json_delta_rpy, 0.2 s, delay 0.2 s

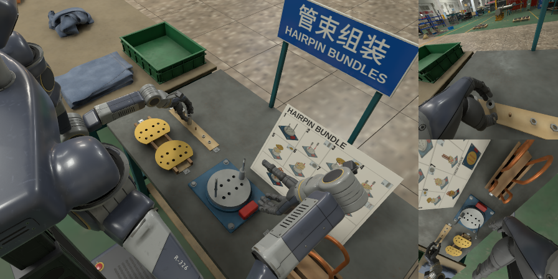R 448 -313 307, -1 95 -31, -7 -31 -95, 96, tips 15 -12 123, 21 106 124, 4 106 125, -13 107 122, -28 104 102. L 574 231 64, 24 -35 -91, -82 -57 0, 35, tips 15 -21 124, 24 -72 126, 7 -71 126, -10 -40 66, -21 -39 59. Base. Camera 71 -527 942, 42 50 -76, 77 -63 1

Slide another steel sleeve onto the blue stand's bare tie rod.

{"left": {"position": {"x": 0.1, "y": 0.0, "z": -3.6}, "grip": 0.22, "thumb": {"thumb_x": 0.1, "thumb_y": -3.5, "thumb_z": 0.0}, "index": {"index_x": 0.0, "index_y": 4.0, "index_z": 0.0}, "middle": {"middle_x": 0.0, "middle_y": 2.0, "middle_z": 0.0}}}
